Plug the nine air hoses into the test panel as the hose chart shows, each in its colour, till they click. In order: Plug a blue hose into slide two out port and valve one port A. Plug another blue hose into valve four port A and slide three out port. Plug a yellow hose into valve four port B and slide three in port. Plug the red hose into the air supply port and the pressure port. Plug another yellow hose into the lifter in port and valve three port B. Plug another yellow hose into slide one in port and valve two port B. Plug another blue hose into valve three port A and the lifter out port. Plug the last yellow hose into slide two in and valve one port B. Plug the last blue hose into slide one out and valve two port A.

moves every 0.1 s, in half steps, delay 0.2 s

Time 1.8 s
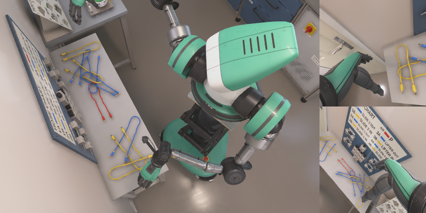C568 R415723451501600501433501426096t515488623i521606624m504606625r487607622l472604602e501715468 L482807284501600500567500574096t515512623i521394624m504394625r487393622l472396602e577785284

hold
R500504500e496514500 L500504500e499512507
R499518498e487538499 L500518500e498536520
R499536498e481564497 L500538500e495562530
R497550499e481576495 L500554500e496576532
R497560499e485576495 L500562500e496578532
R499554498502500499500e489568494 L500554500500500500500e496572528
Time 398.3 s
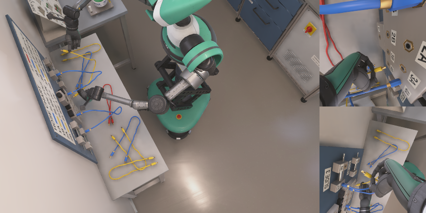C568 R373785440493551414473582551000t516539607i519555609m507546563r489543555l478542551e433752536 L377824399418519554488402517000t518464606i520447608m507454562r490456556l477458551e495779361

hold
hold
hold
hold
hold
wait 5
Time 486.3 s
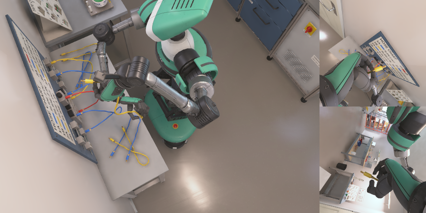C568 R474789347537535414593488536002t518534604i519560605m507543573r490541565l478539558e422771459 L444681343433540563521430568000t519464606i519448607m507455563r490457556l478458551e536709326

Rt500502501i500497501
Rt499502502i500497502r500500501
Ri500496501
Rt500503500i501495500
Rt500503500i500495500
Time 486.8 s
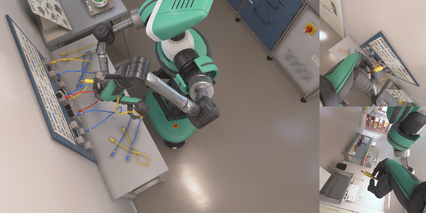C568 R474789347537535414593488536000t517536607i518557608m507543574r490540566l479539559e422771459 L444681343433540563521430568000t519464606i519448607m507455563r490457556l478458551e536709326

Rt500500499i500498499
Rt501509494i502490494m500500498r500500498l500500499
Rt503519487i504482487m500500497r500500497l500500497
Rt503523484i505479484m500500497
Rt503522486m500500497r500500497l501500497
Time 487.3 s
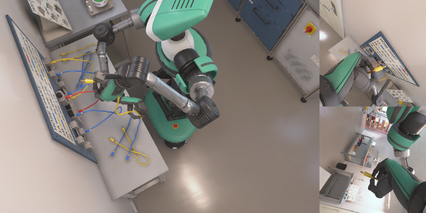C568 R474789347537535414593488536000t518537606i519554607m507544573r490540565l479539559e422771459 L444681343433540563521430568000t519464606i519448607m507455563r490457556l478458551e536709326

Ri504481486m500500497r500500497
Rm500500497l501501498
Rm500500497r500500497l500500498
Rm500500497l500500498
Rm500500497r500501497l500500498
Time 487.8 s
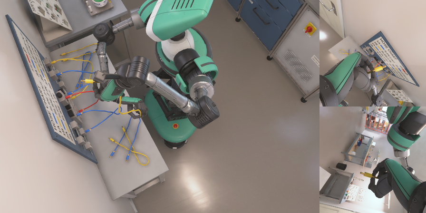C568 R474789347537535414593488536000t518538605i519553607m507544569r490540561l479540555e422771459 L444681343433540563521430568000t519464606i519448607m507455563r490457556l478458551e536709326

Rm500500497l500501498
R497500503498500501500m500500497r500501498 L499504503
R478496524497498508500m500501498r500501498l500501499 L496530512503498497500
R455494549496494517500m500501498l500501499 L492562523505496496500e520524481
R428490573495490526500r499501499e477460564 L486596534508494492500e528536473
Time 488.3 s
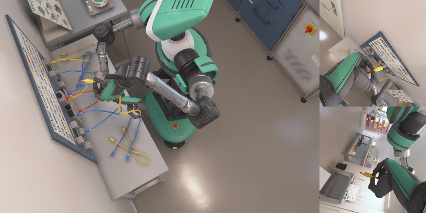C568 R473789347537535414593489536000t518538605i519553607m507544564r490541557l479541552e421771461 L444682343433540563521430568000t519464606i519448607m507455563r490457556l478458551e537710325

R415490587497488529500r499501499 L484614541510494492500e527542471
R407486595497488534500 L484624545511492489500e521544472
R408486596497488534500 L486626545509492490500e516540476
R408488596495488535500r500501500 L486628545509492490500e511536480
R406488597495486535500 L485626543510494492500e507532484
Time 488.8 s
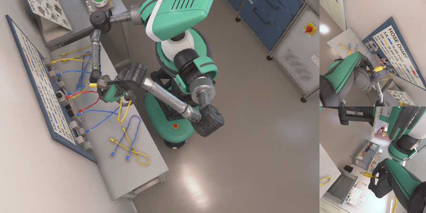C568 R454787367535540416589512543000t518538605i519553607m507545562r490542556l478542551e417761480 L440708352432540562513424563000t519464606i519448607m507455563r490457556l478458551e542720319

R406488597497486534500 L483626544511494491500e501528487
R406488597497488534500 L483626544511492489500e494524490
R406488597497488534500 L484626545511492489500e487522490
R406488597497488534500 L484626545509492490500e479520491
R405486595496488536500 L484624545510492492500e474516494
